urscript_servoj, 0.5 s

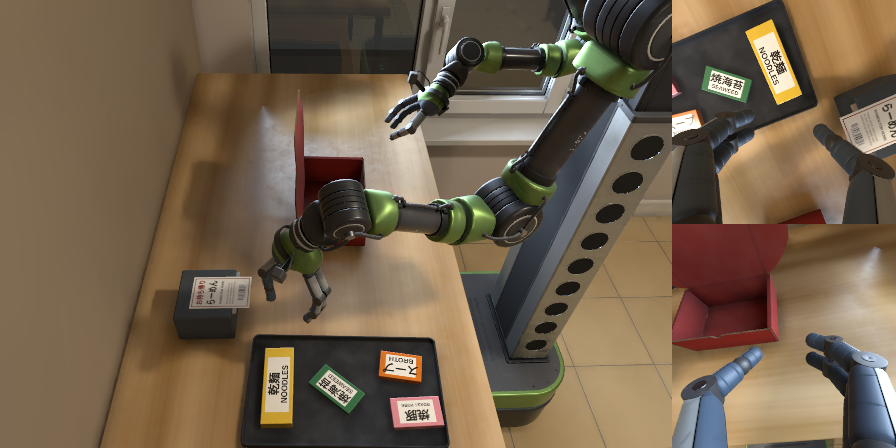R joints -4 -46 140 50 -54 66, 344 -138 149, 71 2 -70, -5 -100 -8, 47, tips 0 -33 145, 12 32 146, -12 32 147. L joints 18 13 101 20 -78 129, 595 376 136, 12 22 -97, 87 -49 -1, 65, tips 0 41 145, 12 -40 146, -12 -41 147. Torso joints 659. Base. Camera 568 947 928, -6 -69 -72, -100 5 3
servoj([-0.0701, -0.8014, 2.4440, 0.8653, -0.9428, 1.1504]) # right
rq_move(159) # right
set_thumb([0.000, -0.033, 0.145]) # right
set_index([0.012, 0.032, 0.146]) # right
set_middle([-0.012, 0.032, 0.147]) # right
servoj([0.3156, 0.2312, 1.7705, 0.3519, -1.3616, 2.2602]) # left
rq_move(124) # left
set_thumb([0.000, 0.041, 0.145]) # left
set_index([0.012, -0.040, 0.146]) # left
set_middle([-0.012, -0.041, 0.147]) # left
set_torso([0.659])
set_base([0.000, 0.000, 0.0000])

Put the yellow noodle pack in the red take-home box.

servoj([-0.0758, -0.8051, 2.4413, 0.8669, -0.9256, 1.1530]) # right
servoj([0.5290, 0.4754, 1.4033, 0.3638, -1.2732, 2.5930]) # left
rq_move(123) # left
set_thumb([0.000, 0.042, 0.145]) # left
set_middle([-0.012, -0.040, 0.147]) # left
set_base([0.000, 0.000, -0.0003])
